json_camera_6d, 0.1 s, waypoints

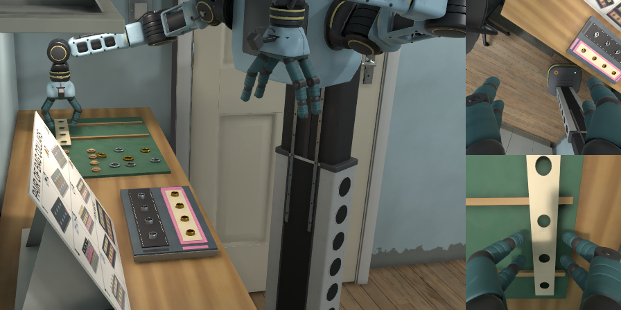R -525 -101 1936, -5 94 34, -96 6 -28, 49, tips 19 -32 131, 19 33 131, -19 32 131, -19 -33 131. L 84 -97 1118, -5 94 34, -72 -27 64, 112, tips 19 66 131, 19 -66 131, -19 -66 131, -19 66 131. Base. Camera 1494, 5 -94 -34
{"right": {"position": [-0.525, -0.101, 1.936], "rotation": [0.285, 0.335, -0.898, -0.958, 0.055, -0.283], "gripper": 0.049, "thumb": [0.019, -0.032, 0.131], "index": [0.019, 0.033, 0.131], "middle": [-0.019, 0.032, 0.131], "ring": [-0.019, -0.033, 0.131]}, "left": {"position": [0.084, -0.097, 1.118], "rotation": [-0.692, 0.214, -0.690, -0.721, -0.270, 0.639], "gripper": 0.112, "thumb": [0.019, 0.066, 0.131], "index": [0.019, -0.066, 0.131], "middle": [-0.019, -0.066, 0.131], "ring": [-0.019, 0.066, 0.131]}, "base": [0.000, 0.000, 0.000]}

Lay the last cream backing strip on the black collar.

{"right": {"position": [-0.526, -0.085, 1.941], "rotation": [0.284, 0.338, -0.897, -0.958, 0.059, -0.281], "gripper": 0.050, "thumb": [0.019, -0.032, 0.131], "index": [0.019, 0.034, 0.131], "middle": [-0.019, 0.033, 0.131], "ring": [-0.019, -0.033, 0.131]}, "left": {"position": [0.085, -0.097, 1.118], "rotation": [-0.692, 0.212, -0.690, -0.720, -0.270, 0.639], "gripper": 0.112, "thumb": [0.019, 0.066, 0.131], "index": [0.019, -0.066, 0.131], "middle": [-0.019, -0.066, 0.131], "ring": [-0.019, 0.066, 0.131]}, "base": [0.000, 0.000, 0.000]}
